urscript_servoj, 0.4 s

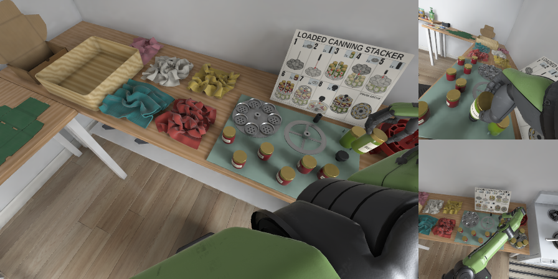R joints -57 88 27 94 74, 196 -658 181, -5 29 -96, 88 47 9, 43, tips 15 17 124, 23 74 126, 6 75 126, -10 44 56. Torso joints 736. Base. Head -25 57. Camera 114 -31 677, 49 -23 -84, -42 -91 0
servoj([-0.9920, 1.5286, 0.4718, 1.6368, 1.2881])
rq_move(142)
set_thumb([0.015, 0.017, 0.124])
set_index([0.023, 0.074, 0.126])
set_middle([0.006, 0.075, 0.126])
set_ring([-0.010, 0.044, 0.056])
set_torso([0.736])
set_base([0.000, 0.000, 0.0000])
set_head([-0.4365, 0.9964])

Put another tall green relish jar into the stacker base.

servoj([-1.0706, 1.4658, 0.1750, 1.7687, 1.2611])
rq_move(182)
set_thumb([0.016, 0.035, 0.121])
set_index([0.022, 0.066, 0.124])
set_middle([0.006, 0.065, 0.123])
set_base([0.000, 0.000, -0.0003])
